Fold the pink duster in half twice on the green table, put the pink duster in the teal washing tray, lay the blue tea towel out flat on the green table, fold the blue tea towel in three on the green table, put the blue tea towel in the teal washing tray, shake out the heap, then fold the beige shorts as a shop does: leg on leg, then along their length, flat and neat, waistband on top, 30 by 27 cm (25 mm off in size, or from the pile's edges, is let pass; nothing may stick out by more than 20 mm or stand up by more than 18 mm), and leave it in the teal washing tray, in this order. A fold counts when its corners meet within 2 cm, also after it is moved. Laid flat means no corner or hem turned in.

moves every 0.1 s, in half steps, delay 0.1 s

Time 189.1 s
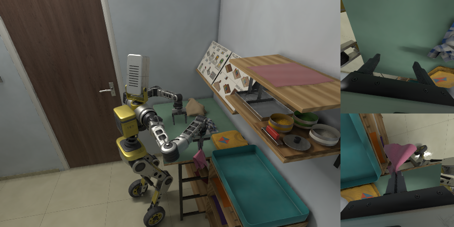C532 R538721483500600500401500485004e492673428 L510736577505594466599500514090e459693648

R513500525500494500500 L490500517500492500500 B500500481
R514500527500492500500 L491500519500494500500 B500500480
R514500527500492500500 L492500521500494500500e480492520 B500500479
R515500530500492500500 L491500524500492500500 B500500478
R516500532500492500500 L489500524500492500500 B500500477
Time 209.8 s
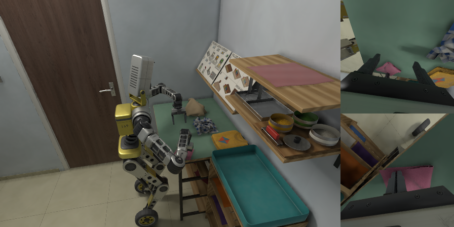C532 R516762509500600500405500532003e499707439 L509736578506594466599500516090e470691659

R506506489
R504506489
R503506492
R503506492
hold
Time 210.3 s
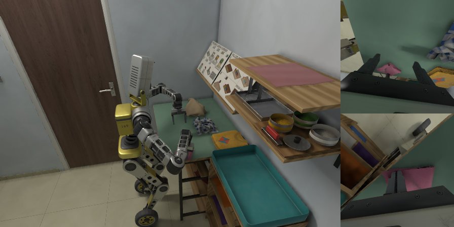C532 R517762507500600501405500532003e498706437 L509736578506594466599500516090e470691659

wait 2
R500506496
R498506496
R495506498498502501500
R491506500
R489506500500502500500
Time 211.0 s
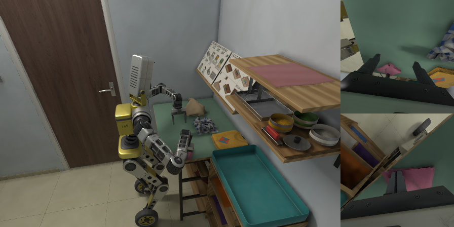C532 R517762507501600500406500533003e498706437 L510736578506594466599500516090e470691659

R487506501500502500500
R488506503499502503500
R488506503499502503500
hold
R494506501501502502500
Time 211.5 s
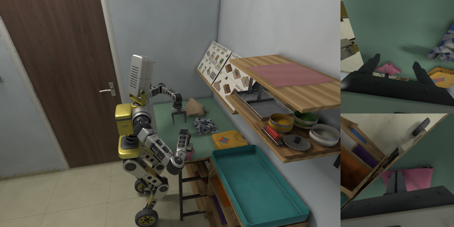C532 R515762508501600500406501535003e498707437 L510736578506594466599500516090e470691659

R494506501
hold
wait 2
R496500500
R497492499
R506486498497500499500
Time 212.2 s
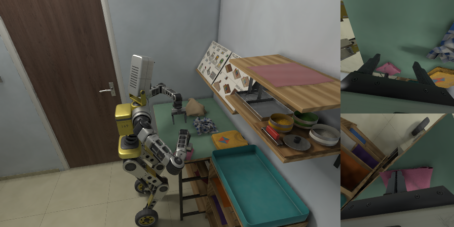C532 R514762508500600500406500535003e498707437 L510736578506594466599500516090e470691659

R515484495498500494500
R524488496498500494500
R530494494498500494500
R532500497498500494500
R530502500498500494500
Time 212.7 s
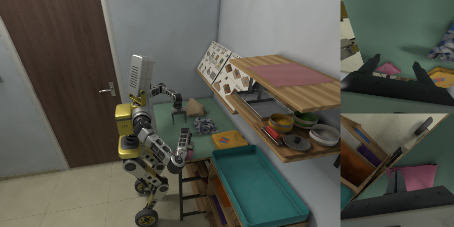C532 R519759507504600498407504535003e499705438 L510736578506594466599500516090e470691659

R522504501
R513506501
hold
hold
R500502500
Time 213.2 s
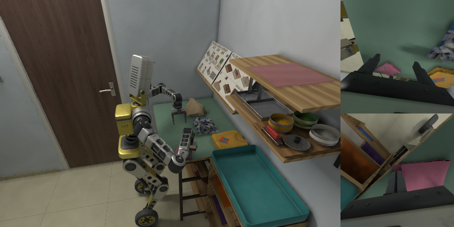C532 R524760507506600497407507535003e500706439 L510736578506594466599500516090e470691659

hold
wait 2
R498502501
R498504501
R499506503
R501508502
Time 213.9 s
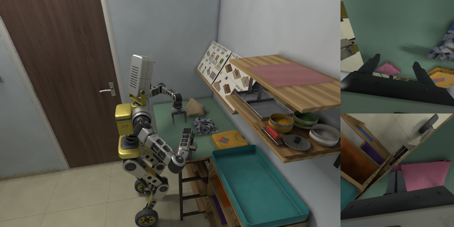C532 R524761507506600497407507535003e500706439 L510736578506594466599500516090e470691659

R499510503
R499510503
R501508502
R498508501
hold
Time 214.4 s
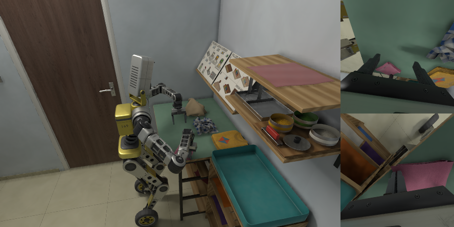C532 R524762507507600497407507535003e500707440 L509736578506594466599500516090e470691659

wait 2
R500508500
R502508499
R506508499
R508508499
R509508496
R511508495
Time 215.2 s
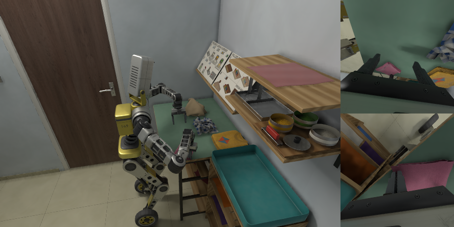C532 R524762507506600498406506535004e500707440 L509736578506594466599500516090e470691659

R513508494
R512508493
R510508493
R510508493
hold
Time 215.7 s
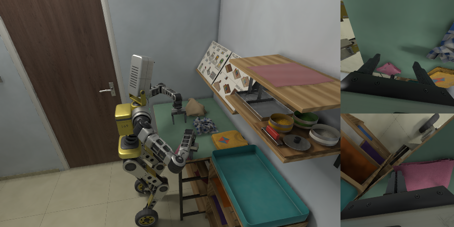C532 R526763507506600498406506535004e500706439 L509736578506594466599500516090e470691659

R507508495
hold
hold
hold
R501504497
hold
